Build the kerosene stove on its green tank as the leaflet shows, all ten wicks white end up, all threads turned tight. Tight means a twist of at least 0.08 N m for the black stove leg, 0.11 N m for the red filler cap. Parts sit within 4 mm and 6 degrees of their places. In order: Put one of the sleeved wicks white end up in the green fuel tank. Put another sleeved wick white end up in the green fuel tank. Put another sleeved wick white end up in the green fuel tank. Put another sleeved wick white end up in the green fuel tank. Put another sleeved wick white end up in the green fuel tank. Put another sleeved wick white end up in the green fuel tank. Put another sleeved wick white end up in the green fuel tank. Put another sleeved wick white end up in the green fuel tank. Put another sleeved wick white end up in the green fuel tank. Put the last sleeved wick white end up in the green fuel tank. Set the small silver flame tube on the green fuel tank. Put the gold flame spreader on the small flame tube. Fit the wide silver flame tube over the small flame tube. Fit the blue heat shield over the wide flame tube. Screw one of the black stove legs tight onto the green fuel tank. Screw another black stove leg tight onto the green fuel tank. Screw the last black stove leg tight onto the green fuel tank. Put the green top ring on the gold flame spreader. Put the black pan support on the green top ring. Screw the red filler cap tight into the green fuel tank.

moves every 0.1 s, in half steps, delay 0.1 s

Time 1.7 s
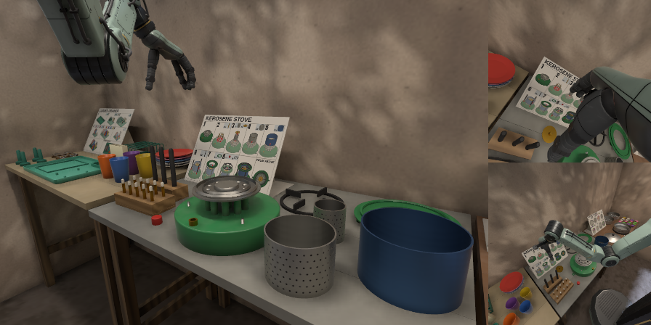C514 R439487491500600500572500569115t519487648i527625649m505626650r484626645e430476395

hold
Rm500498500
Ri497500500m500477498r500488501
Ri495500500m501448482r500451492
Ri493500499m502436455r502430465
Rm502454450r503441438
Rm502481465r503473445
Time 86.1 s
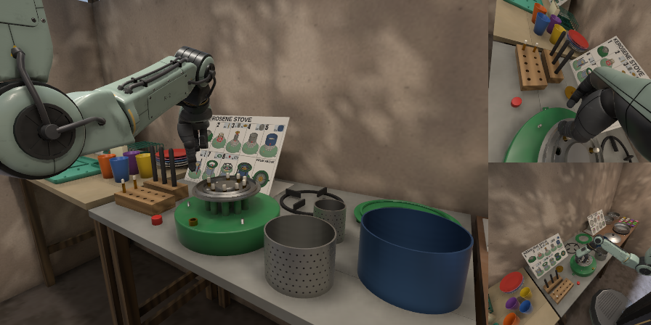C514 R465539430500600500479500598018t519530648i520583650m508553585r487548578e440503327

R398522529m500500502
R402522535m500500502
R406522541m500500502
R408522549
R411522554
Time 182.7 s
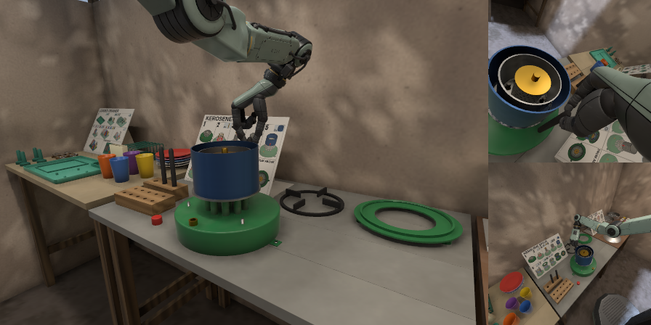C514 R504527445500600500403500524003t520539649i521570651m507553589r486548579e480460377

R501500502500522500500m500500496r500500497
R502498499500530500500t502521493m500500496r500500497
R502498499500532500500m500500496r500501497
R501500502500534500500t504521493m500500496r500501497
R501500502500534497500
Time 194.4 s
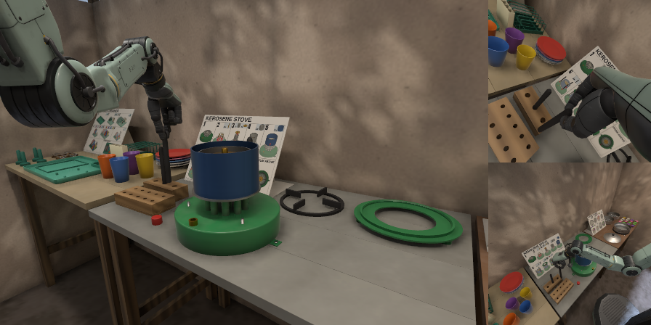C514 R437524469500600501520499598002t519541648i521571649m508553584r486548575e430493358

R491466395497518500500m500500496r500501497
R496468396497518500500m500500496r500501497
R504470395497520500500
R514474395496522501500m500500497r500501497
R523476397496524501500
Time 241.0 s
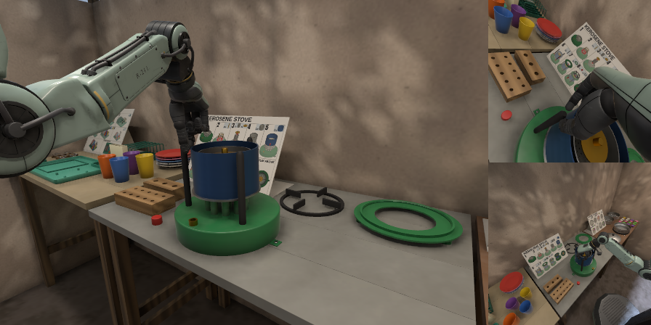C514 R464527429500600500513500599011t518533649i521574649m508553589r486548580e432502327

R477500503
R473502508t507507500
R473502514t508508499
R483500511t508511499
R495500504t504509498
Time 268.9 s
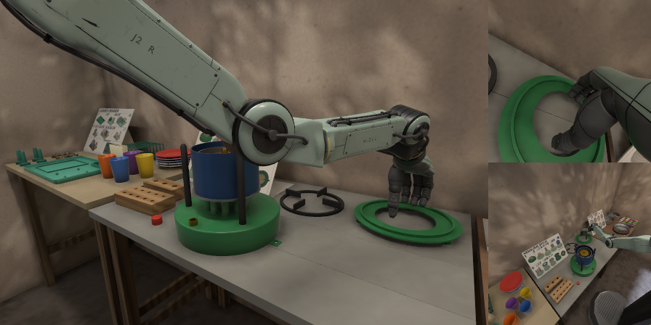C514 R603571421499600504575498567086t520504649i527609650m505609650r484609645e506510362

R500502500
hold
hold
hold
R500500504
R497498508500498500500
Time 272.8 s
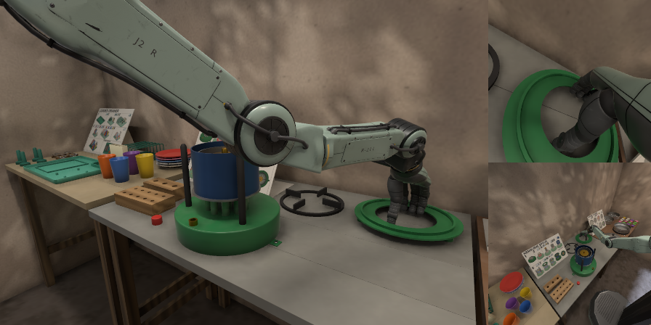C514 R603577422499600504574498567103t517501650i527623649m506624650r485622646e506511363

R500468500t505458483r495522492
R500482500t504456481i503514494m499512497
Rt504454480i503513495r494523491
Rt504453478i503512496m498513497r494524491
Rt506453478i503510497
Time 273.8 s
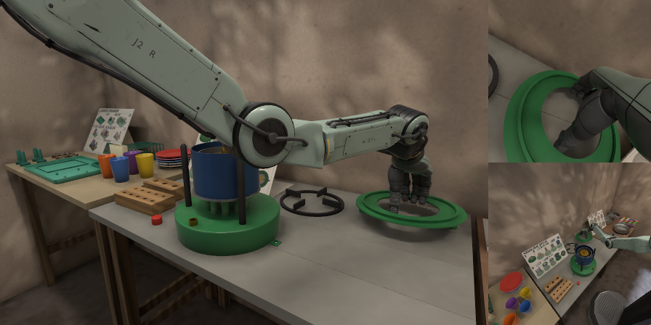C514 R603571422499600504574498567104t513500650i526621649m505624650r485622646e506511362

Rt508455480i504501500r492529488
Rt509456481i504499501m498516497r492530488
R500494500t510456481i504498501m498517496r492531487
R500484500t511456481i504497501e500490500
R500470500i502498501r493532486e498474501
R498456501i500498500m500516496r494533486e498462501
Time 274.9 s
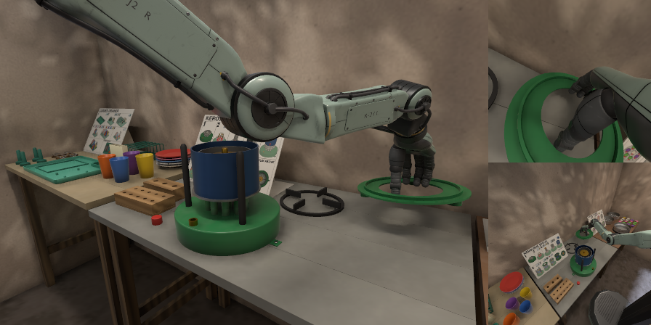C514 R603557422499600505574498567103t514501650i528621650m504626650r483623646e505500362

R500458500t510453480r494536483e500460500
R498460501t511452480i500505498e500462500
R497460499t513451479m501514496e498462501
R500456500t514451479i501506498e500460500
R500462500t515451478i501507497e500460500
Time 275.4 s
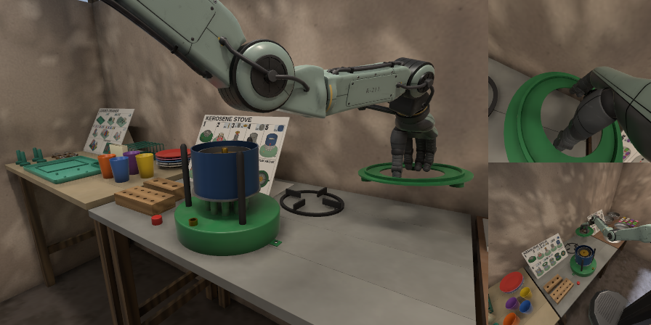C514 R603546422499600504574498567103t515502651i526622650m505627650r484624646e505489362

R500474500t515450478i501508497m500513497e500462500
hold
Rt515450477i501508497
Rt515449477i501508497m500512497r492536483
R500494500i501509497
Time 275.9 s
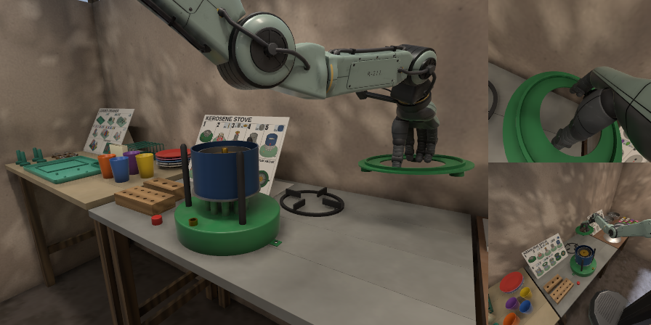C514 R603541422499600504574498567104t518502651i527623650m506627649r485623646e506482362

Rm500511497
Ri502509497
R497494499t514449477m499510498r491536483
R494482501i502508497
R485472500t513449477
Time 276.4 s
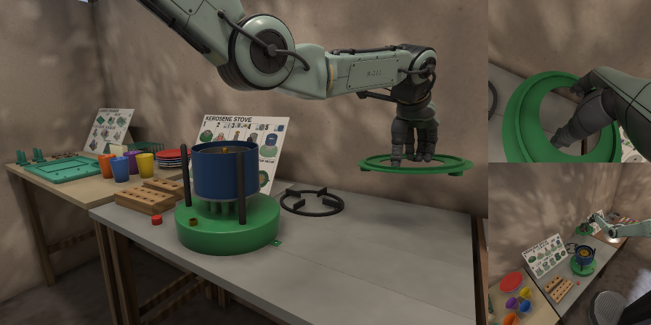C514 R603541422499600504574498567104t521503651i527624649m506628649r485624646e505482362

R463468501t512449477m499509499
R444472500t512449477i502509497
R431474501i502509496r490536483
R420474502t512449477i503510496m499508498
R411474501501500502500
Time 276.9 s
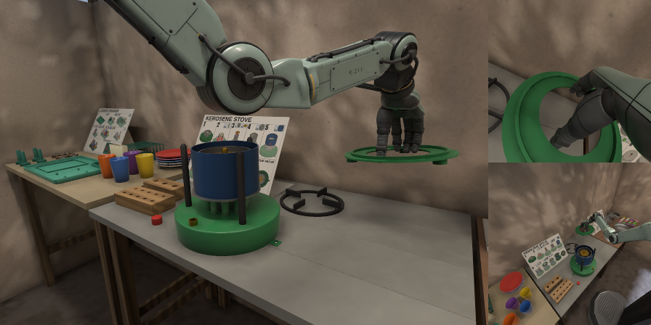C514 R592534423500600505574497567104t522503651i527625649m506628650r485623646e496492361

R405472502
R401468503i503509497m498507498
R399468504499498503500i503509497
R400470501t511449477i503507497r489537483
R400472501t513450477i503506498
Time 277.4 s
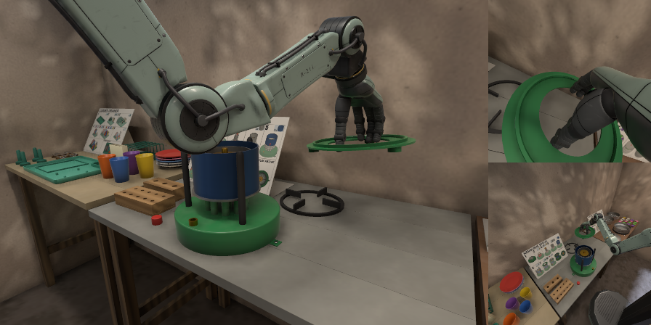C514 R566526423500600506574496567104t520502651i527624649m505627650r485623646e478505357

R399470502501498502500i503505498m498507498r489537482
R399468502t512450477i503503500r489537482
R400470501t512450477i503501500m499506499
R401470503500500504500i503500500
R401470503i503500500
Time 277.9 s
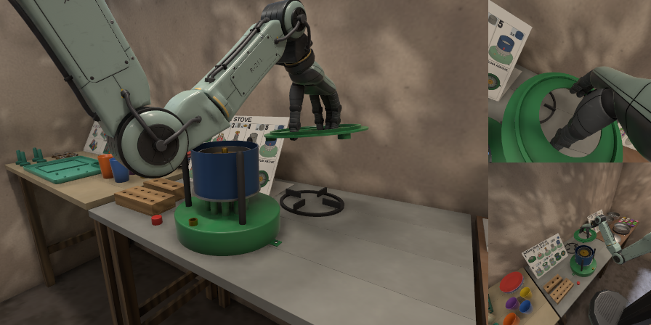C514 R538518424500600506574496567104t520501651i527622650m505626650r484622647e463512354

R399470504t513452478i502500500
R399470502i501499500
R400468501501498502500t512452477i500499500m501508498
R400470501t512452478i499498501
R399472502t512453478i499501500
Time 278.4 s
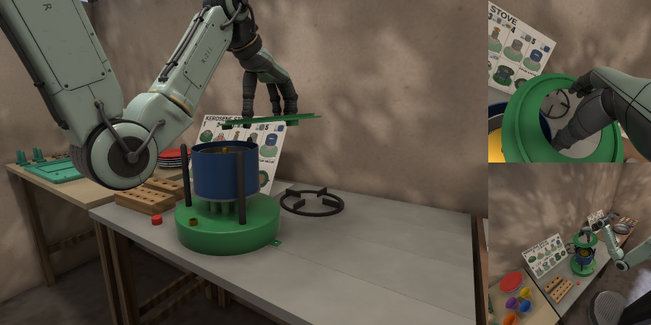C514 R511510425499600507574496567104t519499651i529620650m504625650r483620647e451515352

R401478503t512454478i499502500r491539482
R412506503499498503500t511453478i499505499
R427534503i499506499m502510499
R456542499i499507498
R484536498t511453478i500508497m502510498
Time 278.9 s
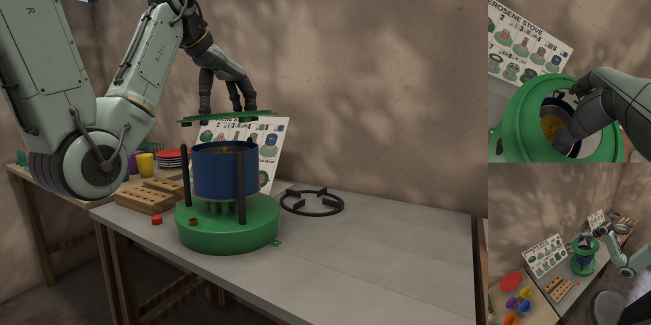C514 R486510425499600507574496568104t518499650i527620651m504625650r483621647e441518346

R498520501t509453478i500508497r491539482
Ri501509497
Rt509454479m502510498
Rt510453479i501509497r492538482
Rt511453478i502509496
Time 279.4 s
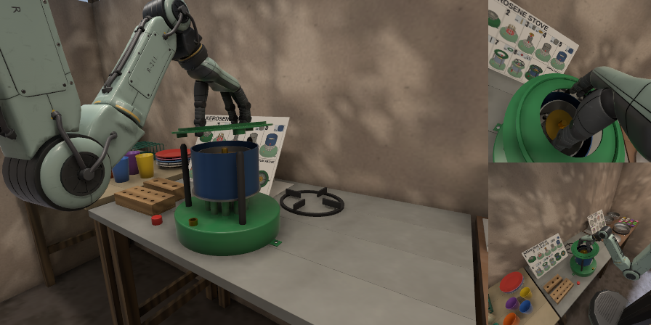C514 R484515425498600507573497568104t517501651i526622650m505626650r484622647e438519342

Ri502510496
R501498497503500503500t512453479i502509497r492537482
R503498497508500503500t513453479r491536482
R503498497511500504500i501507498
R502496495511500504500t512453479i501505498m501508498
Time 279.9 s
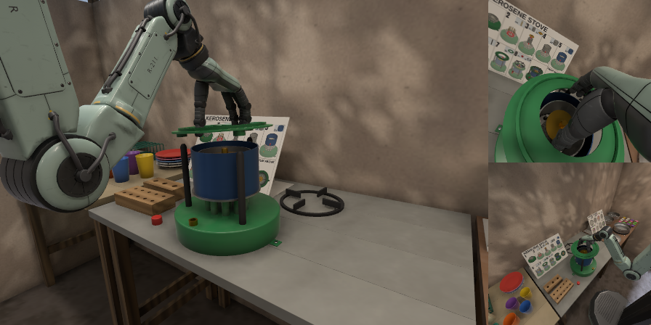C514 R484515425496599510573496568104t518501651i527623649m506627650r484623647e438519340

R502496495509500505500i501504499
R503496497508500503500i501503499
Rt510453479i501501499m501508498r491537483
Rt510454480i501501500
Ri501499500r490538482
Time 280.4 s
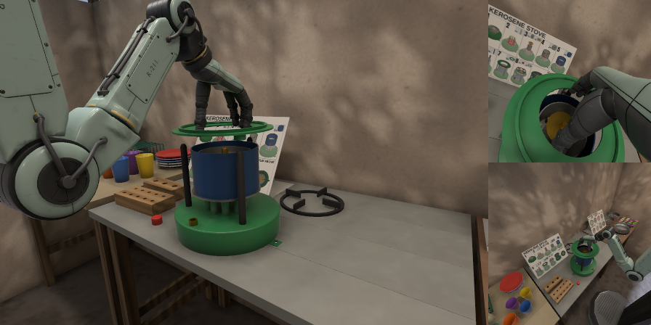C514 R485514424493598517573493568105t518500651i527622649m506626650r484622646e436519337

Ri501498501
Ri501497501
Rt513454480i500501501
Rt511454480i499504499
Ri499505499
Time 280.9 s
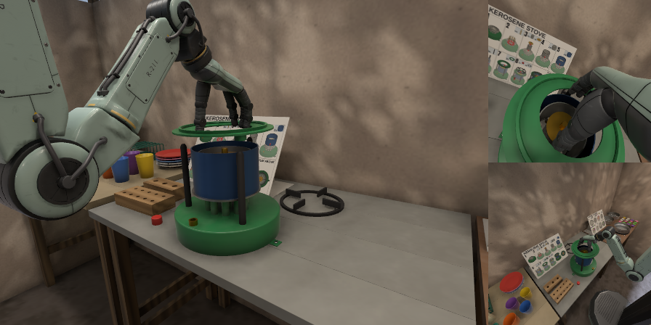C514 R485514425493598517573493568103t517500651i528620650m505625650r484622647e436519337

Rt511453479
Ri500506498
Rm501509499
R500504500t513453479i501507498
R500514500t513453478i501508497
R499520498
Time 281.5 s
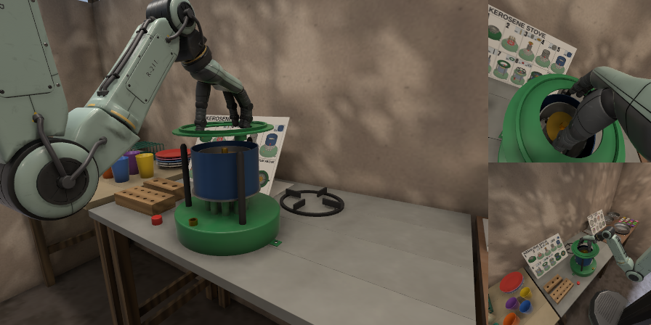C514 R485515425493598517573493568104t517500651i526622650m505625650r484622646e436519337

R499522498i502509497
R500520500i502509497
R500516500t513453478i502508497
R500512500i502507497
R500510500t513453478i502506498
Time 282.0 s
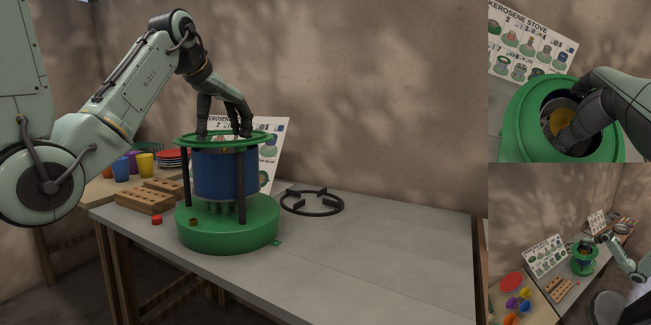C514 R485521425493598517573494568105t518500651i526622649m505626650r484622646e433519333

R499510498t514453479i502504500m500509498
R499508498t514454479i502501500
R500504500t513454479i502500500
Rt512454480i502499500
R500500500i501498501
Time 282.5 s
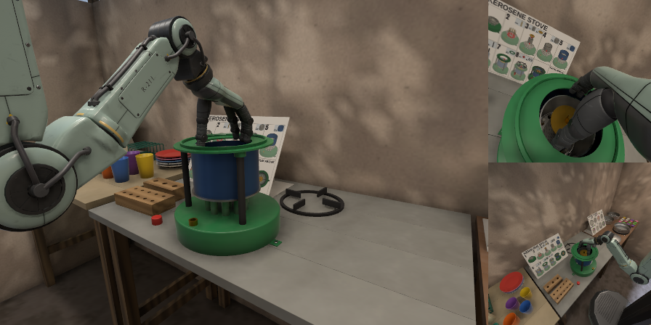C514 R485524425493598518573493568104t519500651i528622649m505626650r484622647e432519331

Ri501497501m500509497
Ri500499501
Ri499504499
Ri499505498
Ri499505498
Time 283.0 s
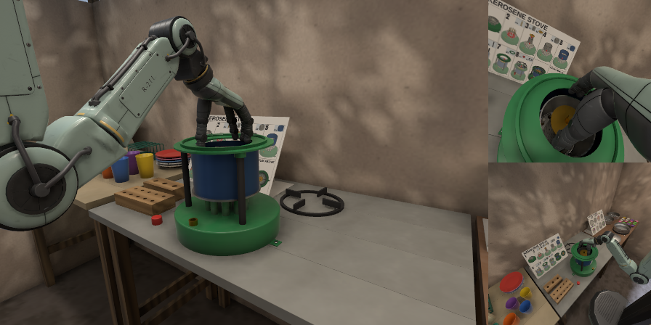C514 R485524425493598517573494568103t519501651i528621651m505626649r484622646e432519331

Rt510461485i500504499m501505499r492532486
Rt503485495i500500499m500496500r498508497
Rt501495497i500496499m500492500r500498499
Rt501501498i500492500m500488501r500494499
Rt501504499i500495500m500488501r500491499
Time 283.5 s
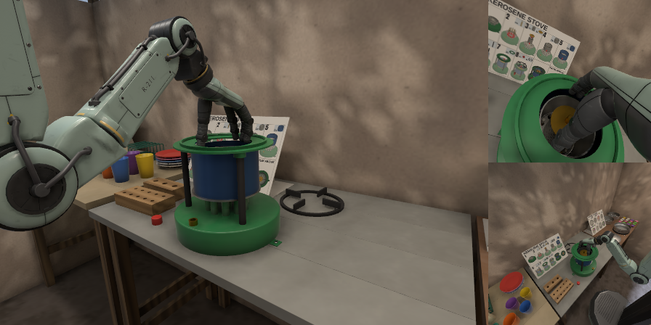C514 R485524425493598517573493568104t519499650i527620650m505624649r484620646e432519331

Ri500495500m500494500r500496500
Rt500496498i500496500m500496500r500496500
Rt500499499
Rt500504500i500498500m500498500r500497500
Rt500515501i500493501m500495500
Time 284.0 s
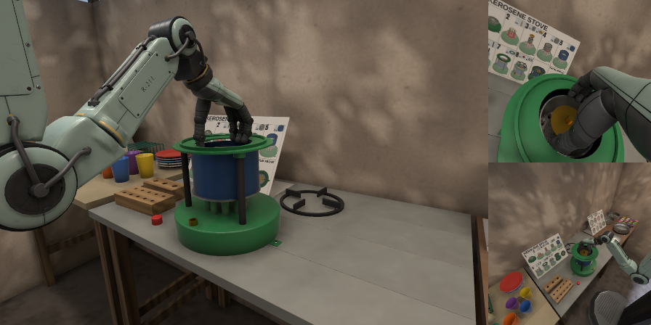C514 R485524425493598517573493568090t520501649i527610650m505610650r484612645e432519331

Rt500520501i500490501m500494500
Rt500496499i500501499m500501500
Ri500506499
hold
hold
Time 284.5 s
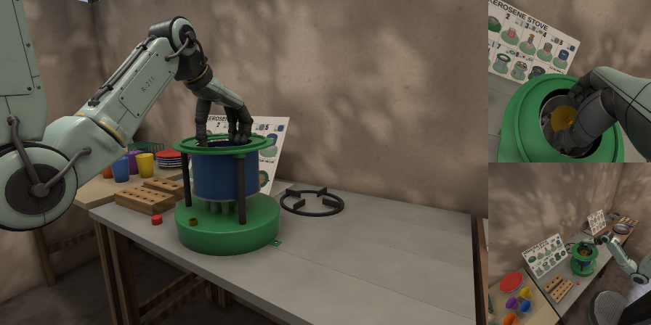C514 R485524425493598517573493568076t520511649i527605650m505607650r484610645e432519331

R500498500
R503492501
R503486503
R503480503
R501476502
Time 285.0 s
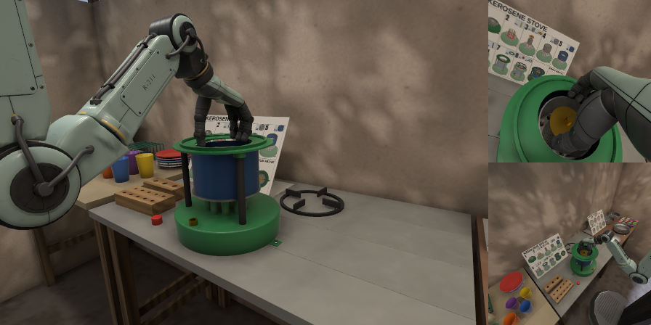C514 R485522425493598517573493568088t520503648i527610650m505609650r484610645e433519332

R500474500
R500476500
R500486500
hold
hold
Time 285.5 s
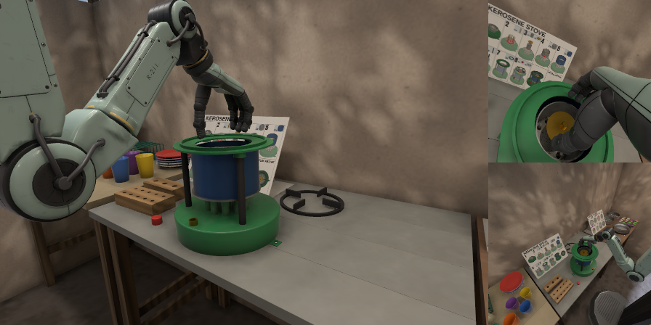C514 R485516425493598518573493568088t520503648i527610650m505610650r484610645e436519336

hold
Rt500498501i499502501m500494499r500498500
Rt500493501i497507500m500469489r500480496
Rt500489500i495511499m501452468r501449475
Rt500488499i494509499m503455450r502445452
Rt500491498i496508498m505476459r503464442
Rt500496499
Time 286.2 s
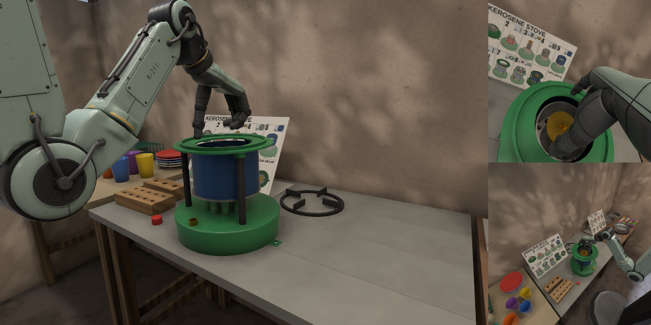C514 R485516425493598517573493568080t520491649i522621649m507560616r485560620e436519336

Rm500497492
Rm500499493r500500495
hold
Rt500505501i499493502r500500499
R512498503501500502500t500508501i499489502
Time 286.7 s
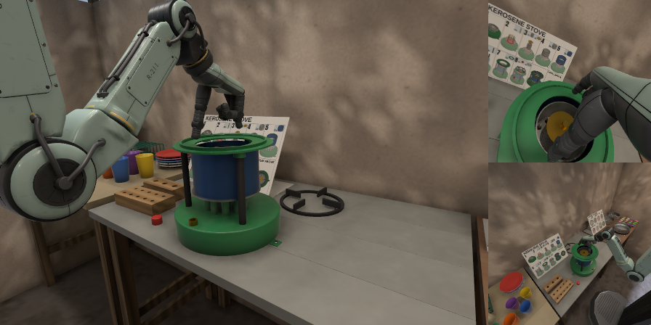C514 R485516425493598517573493568082t519487648i520625648m508552590r486548580e436519336

R529498512503498503500t500511501
R554496520504498505500t500511500i500495500
R582494528506498508500t500504500i501496500
R595494533507498510500t499503500i500496500
R600494535508498508500t500504500i500496500
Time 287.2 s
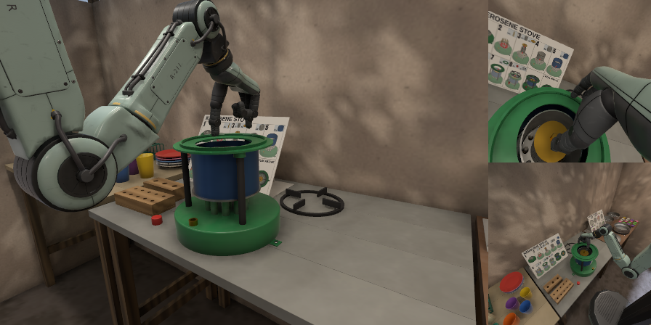C514 R496515429488597520573494569062t520501649i519613650m508552589r486548580e443518343

R599494534508498508500t500501500i499500500
R597494534508500508500t500501500i500499500
R597496534508500508500t500499500
R597502534508500509500i500499500
R592522532510500509500
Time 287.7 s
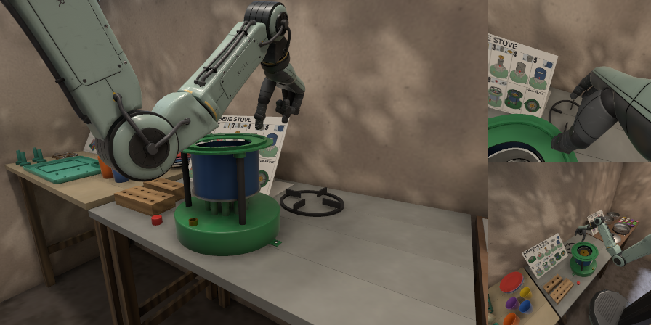C514 R523514439479594526572497570059t519503649i519609650m508552589r486548580e462512356

R582548528510498509500
R556574519510498509500
R530592509508500509500
R510604502508502508500
R502608499508500508500
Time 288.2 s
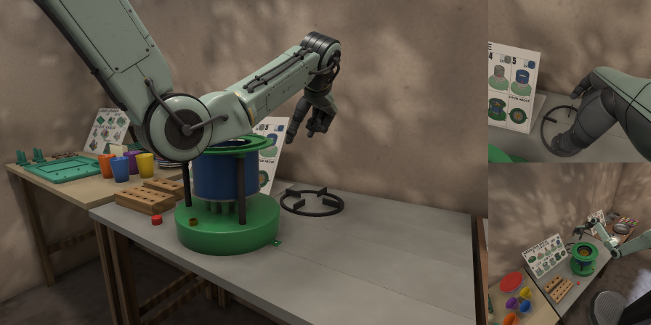C514 R542529446468589533570499571059t520503649i519609650m508552589r486548580e473507358

R497608499508500508500
R497608499507500506500
R497608499507500506500
R499602498505500507500
R499582498504500505500
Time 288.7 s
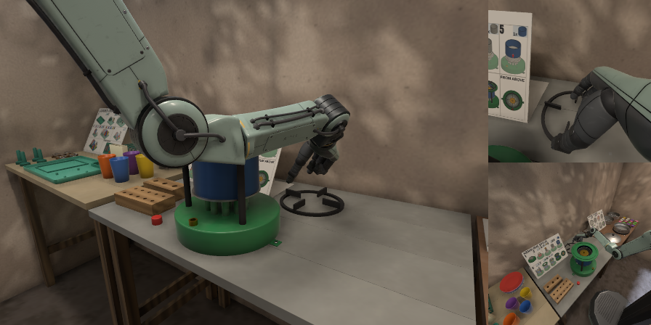C514 R542557446461584538570499572059t520503649i519609650m508552589r486548580e473508355

R497556499
R496528500500502500500
hold
R498502501500500500500
hold
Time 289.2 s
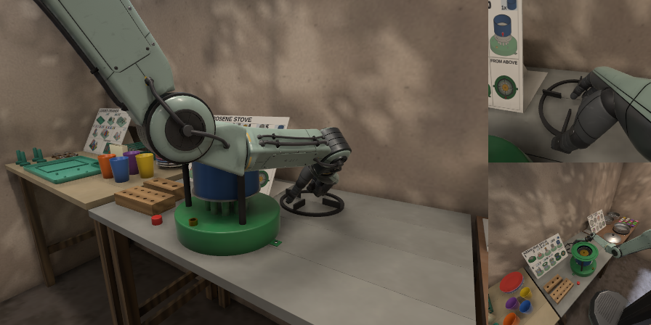C514 R542570446459582540570500572059t520503649i519609650m508552589r486548580e475507356

hold
R498524501
R498544501t500504500i500496500
R500540500t500507500i500493500
R503524501t500510500i500490500
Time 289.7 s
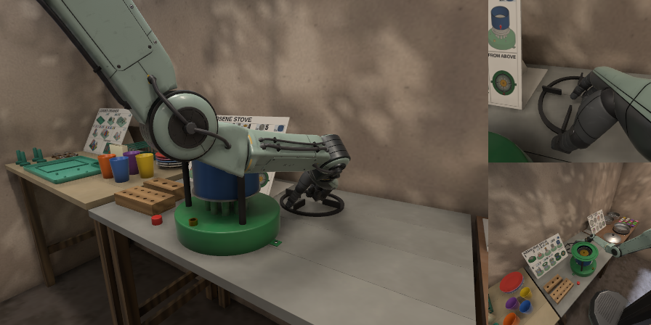C514 R542574446459582540570500572059t520503649i519609650m508552589r486548580e476506357

R500512500t500511500i500490500
Rt500510500i500489500
Rt500510500i500489500
R500500500t500509500i500495500
Rt500501500i501496500
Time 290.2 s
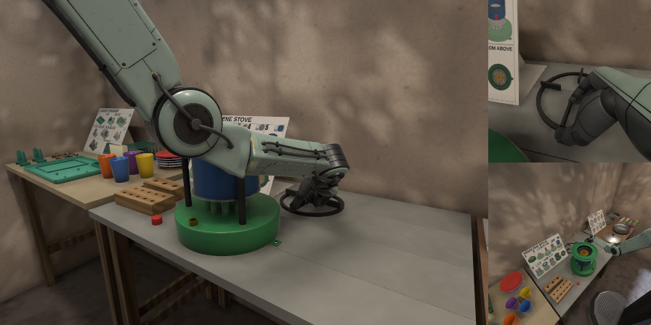C514 R542578446459582540570500572036t520518649i519593650m508552589r486548580e478505358

Rt501509498i502487498m500500497r500501497
Rt501518497i503479496m500500496r500500496
Rt501521496i503477495m500500496
Rt501524496i503476495m500500496r500500497
Rm500500496r500500497
Rm500500496r500500497
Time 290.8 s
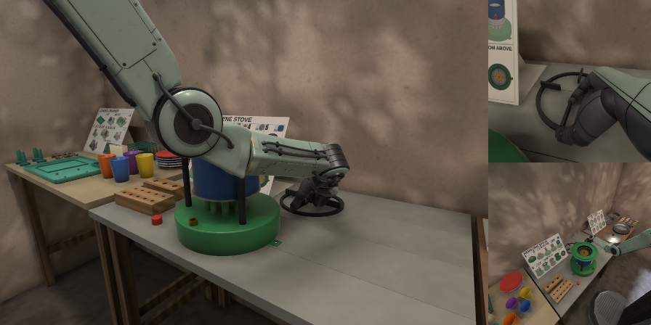C514 R542578446459582540570500572033t520519649i520591650m508552584r486548575e478505358

R500496500m500500496r500501497
R500484500500498500500m500500496r500501497
R500468500
R500440500t502524496m500501497r500501497
R498416501500498500500
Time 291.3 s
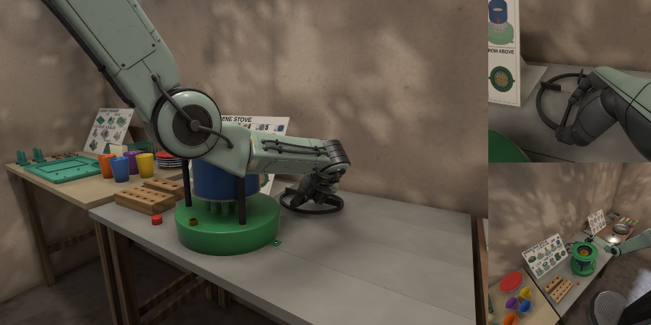C514 R542576446458582539569501572033t520519649i519591650m508552578r486549571e477506357

R496402502
R491400504502496499500m500501499r500502499
R482400510502494499500
R472404512
R464406513502496499500
